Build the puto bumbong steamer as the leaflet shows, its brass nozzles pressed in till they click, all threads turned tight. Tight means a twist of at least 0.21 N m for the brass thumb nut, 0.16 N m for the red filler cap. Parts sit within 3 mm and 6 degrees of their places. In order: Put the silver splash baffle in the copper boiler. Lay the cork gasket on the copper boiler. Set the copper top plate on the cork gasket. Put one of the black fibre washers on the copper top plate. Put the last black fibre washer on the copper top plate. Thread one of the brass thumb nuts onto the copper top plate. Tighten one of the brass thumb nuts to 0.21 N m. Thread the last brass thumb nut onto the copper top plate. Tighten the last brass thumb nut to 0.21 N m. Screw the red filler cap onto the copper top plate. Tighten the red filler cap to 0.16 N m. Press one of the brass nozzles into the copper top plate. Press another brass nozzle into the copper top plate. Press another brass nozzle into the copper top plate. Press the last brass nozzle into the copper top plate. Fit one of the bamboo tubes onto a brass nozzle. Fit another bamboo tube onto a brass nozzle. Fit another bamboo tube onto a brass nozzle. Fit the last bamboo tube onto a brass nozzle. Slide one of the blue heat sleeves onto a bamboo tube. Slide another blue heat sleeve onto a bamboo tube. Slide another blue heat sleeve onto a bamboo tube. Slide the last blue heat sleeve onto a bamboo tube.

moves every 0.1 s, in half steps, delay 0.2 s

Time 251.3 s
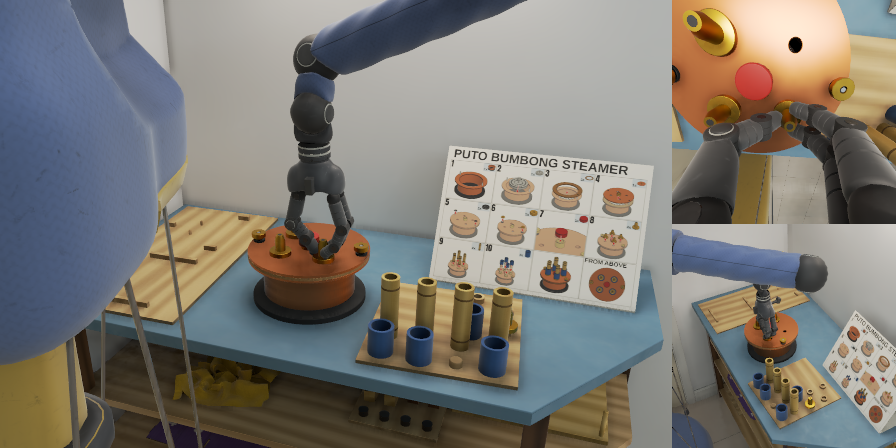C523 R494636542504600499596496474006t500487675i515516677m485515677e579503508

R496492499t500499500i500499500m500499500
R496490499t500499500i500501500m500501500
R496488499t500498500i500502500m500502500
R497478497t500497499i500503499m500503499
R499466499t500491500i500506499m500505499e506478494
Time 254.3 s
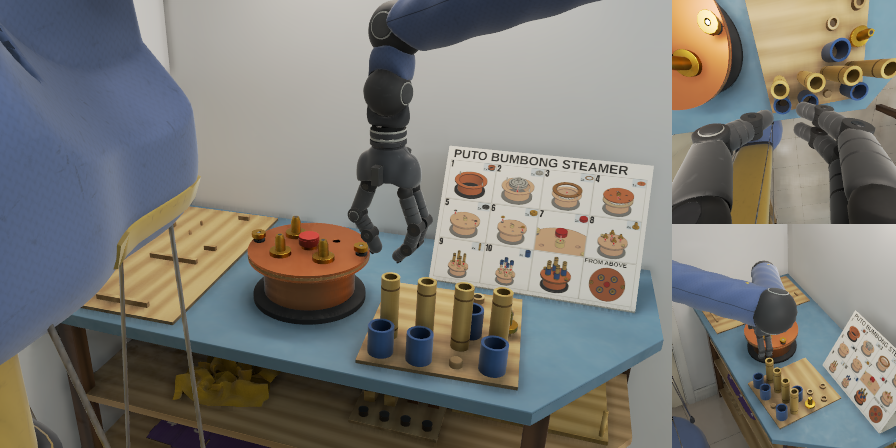C523 R524619508503600498587496450028t500474677i515525678m485525678e600493451

hold
hold
hold
hold
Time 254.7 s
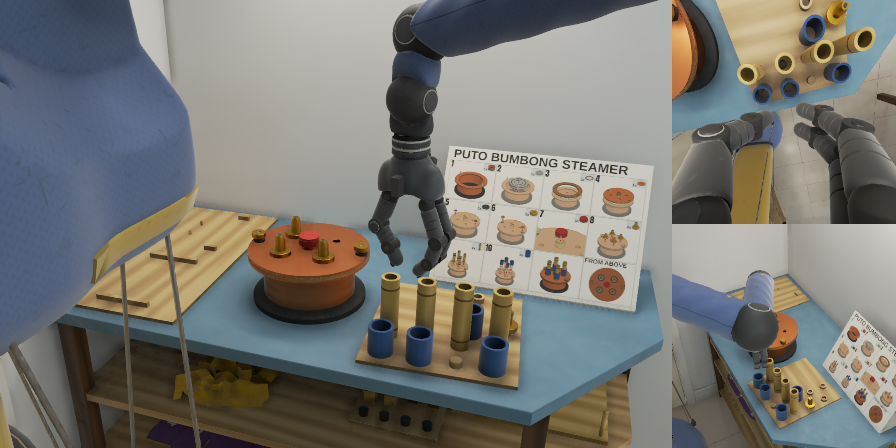C523 R532619495503600498582496443028t500474677i515525678m485525678e602493432

hold
R499492499t500499500i500501500m500501500
R500492506
R508494521500502500500
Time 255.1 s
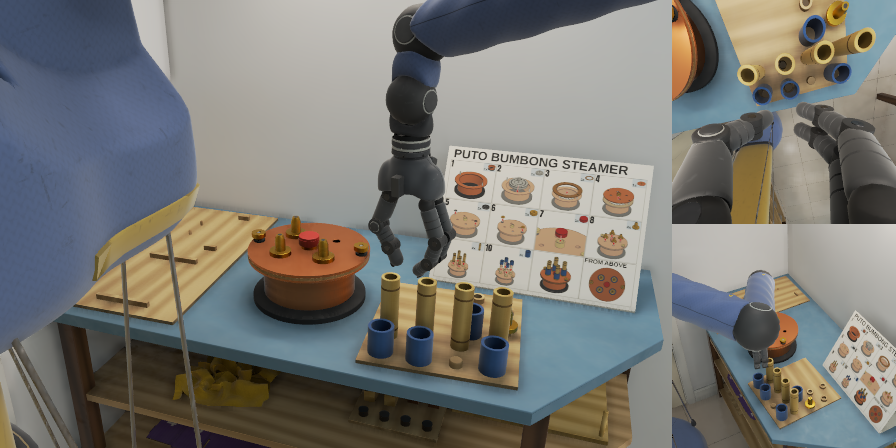C523 R532619495503600498582496443028t500474677i515525678m485525678e603493432

R515498536500504500500
R527504553501504501500
R540514566501506501500
R558526569503508500500e495506514
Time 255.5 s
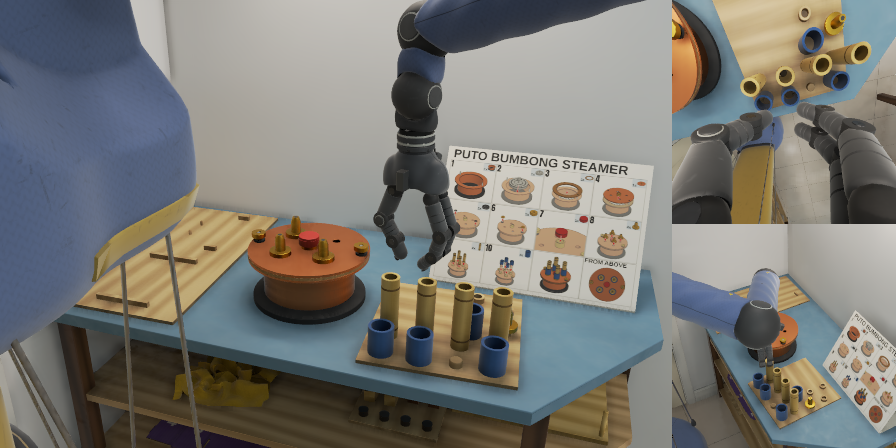C523 R535618500503600497581496442030t500473677i515526678m485526678e602493433

R575536566503510500500
R589544555503510500500
R594550535503510500500
R598552513504510501500
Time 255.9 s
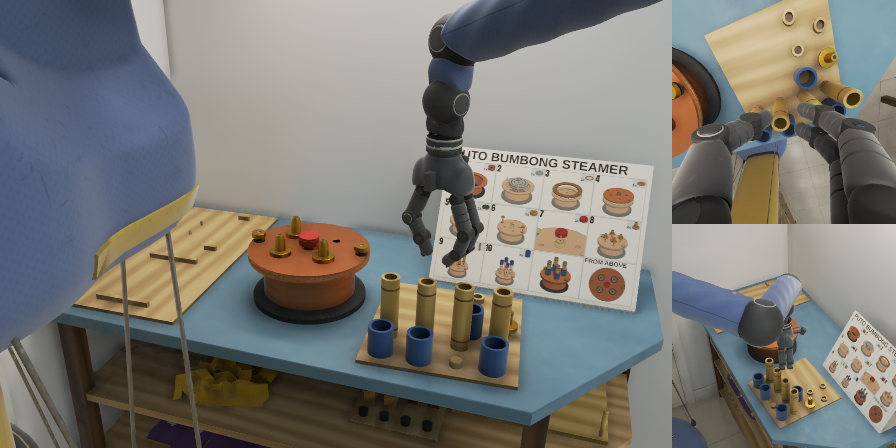C523 R550625517502600498577497436030t500473677i515526678m485526678e601494437

R596554498504510501500
R583552485503508500500
R566550483e504518479
R544544486503502497500
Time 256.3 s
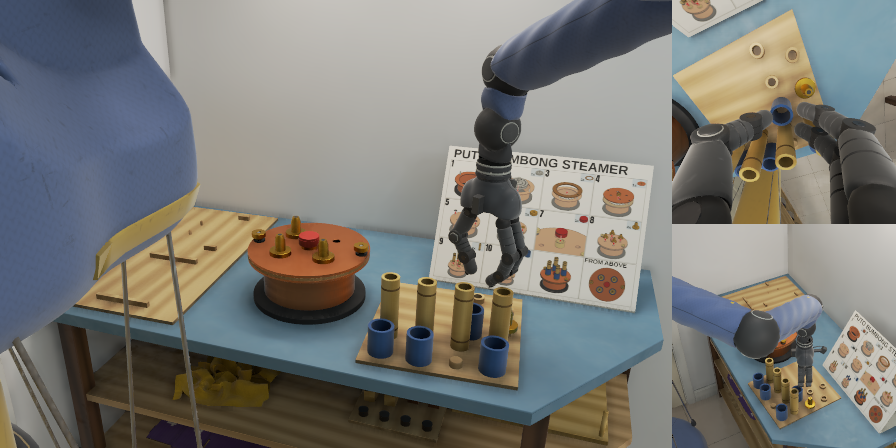C523 R572638520500600499572499431030t500473677i515526678m485526678e602500432

R522534491501502499500
R508518494501502499500
hold
hold
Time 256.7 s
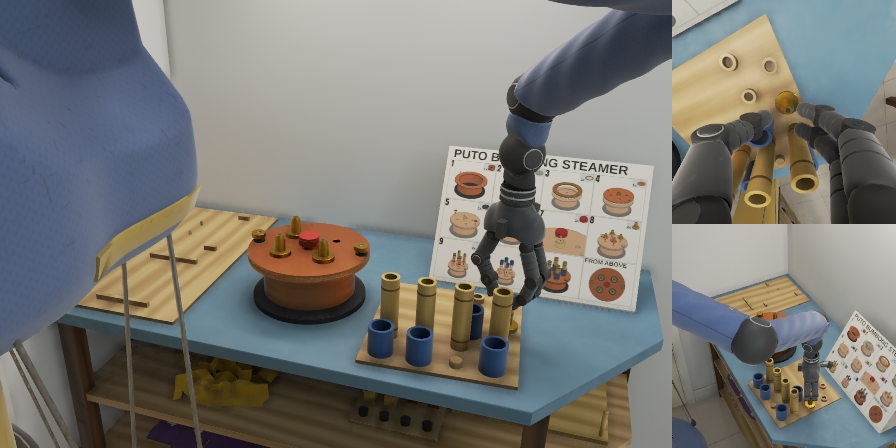C523 R581647517500600499571500429030t500473677i515526678m485526678e602503429

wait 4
R499496499
hold
hold
hold
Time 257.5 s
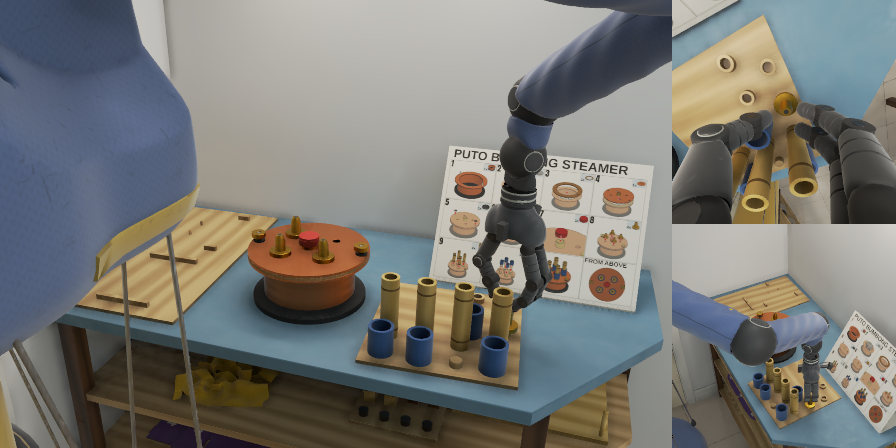C523 R581647517501600500571500429030t500473677i515526678m485526678e603504428

R499512499
R500526500
R499534499
R497536500
R499530499500500500500
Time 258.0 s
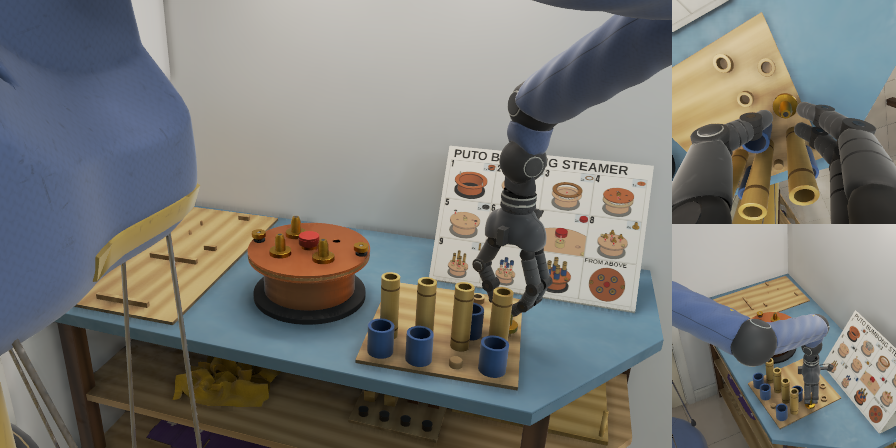C523 R581650517501600500571499429030t500473677i515526678m485526678e602505429

R497520497
R496510499
hold
hold
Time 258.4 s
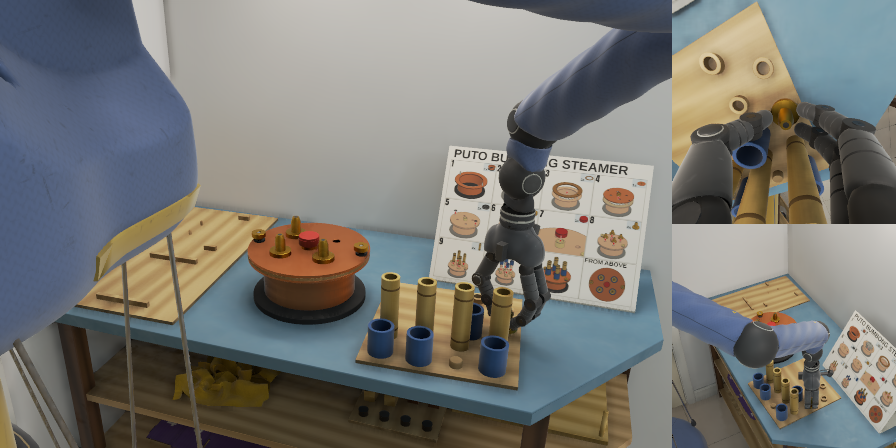C523 R581658517500600499571499429030t500473677i515526678m485526678e601509431

hold
Rt500505500i500495500m500495500
hold
Rt500505500m500495500
Rt500505500i500501500m500500499
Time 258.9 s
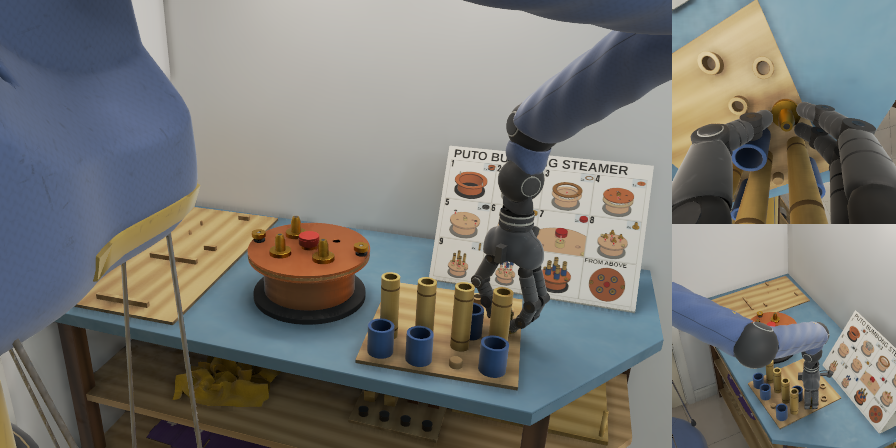C523 R581658517500600500571500429028t500474677i515525678m485525678e601509431

Rt500505500m500501500
Rt500505500
Rt500504498i500495499m500495499
Rt500512494i500488496m500487496
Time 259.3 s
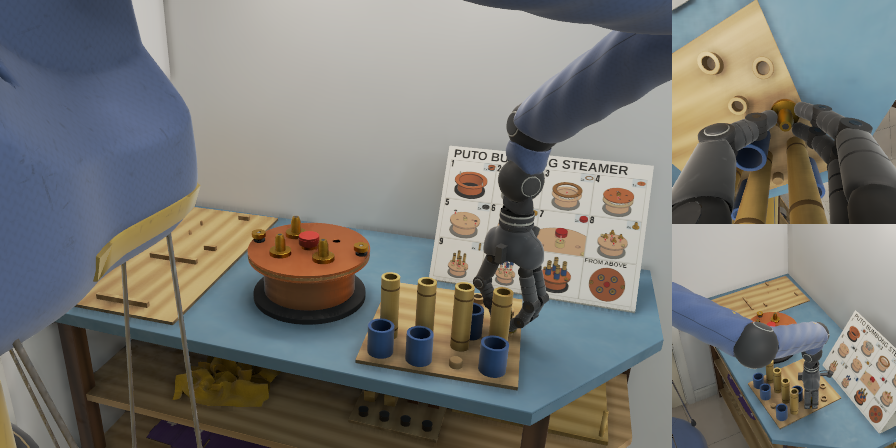C523 R581658517500600500571499429020t500480677i515523678m485522678e601509431

Rt500517491i500483494m500481493
Rt500511495i500489497m500490497
R497486497t500512495i500492498m500493498
R497470497t500515493i500491497m500492497
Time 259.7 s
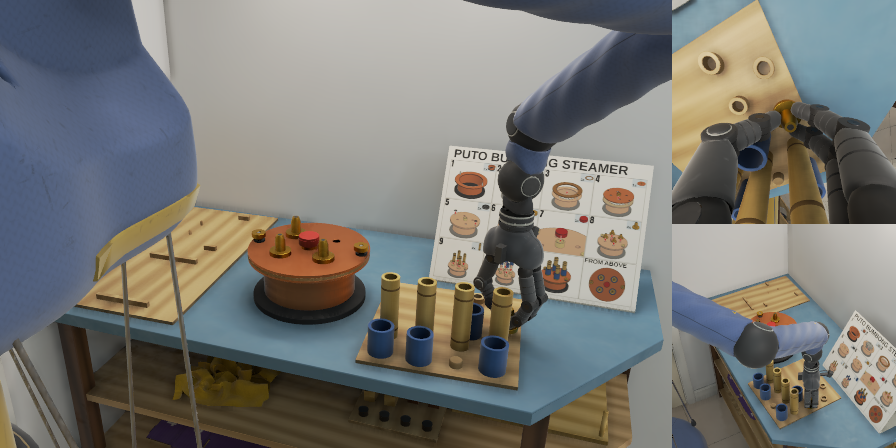C523 R581658517500600500571500429010t500485675i515518677m485517677e601509431

R494452500t500517492i500490496m500490496
R490436502i500489496m500489496e506470494
R472424515500496500500e503464506
R441420532500490500500t500519491i500487496m500487496
